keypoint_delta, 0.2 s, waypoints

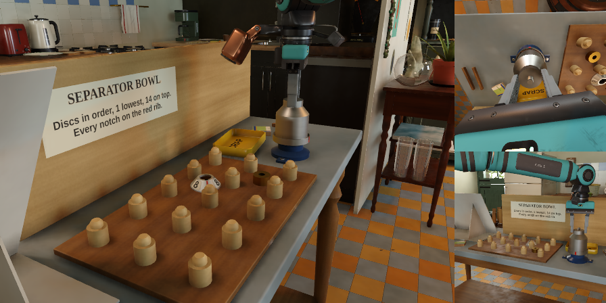R 150 170 799, 0 100 0, -27 0 -96, 45. Camera 306, 0 35 94, 100 1 0

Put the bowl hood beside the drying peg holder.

R501498500496501490501501510
